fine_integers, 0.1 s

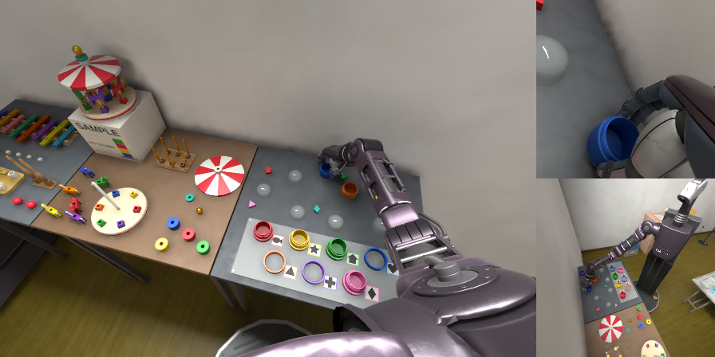R 527 -381 27, 0 0 -100, 100 9 0, 40, tips 13 11 104, 20 64 106, 5 64 105, -8 34 49, -18 34 44. Base. Head -20 54. Camera 119 -28 679, 55 -20 -81, -34 -94 0
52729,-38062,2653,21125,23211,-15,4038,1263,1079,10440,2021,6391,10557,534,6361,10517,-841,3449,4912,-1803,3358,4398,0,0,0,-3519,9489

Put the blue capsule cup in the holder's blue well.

52614,-38053,3320,21124,23211,-15,2563,1361,2709,10175,1920,5559,10439,527,5529,10319,-847,3499,4861,-1785,3409,4339,-13,4,-3,-3496,9474
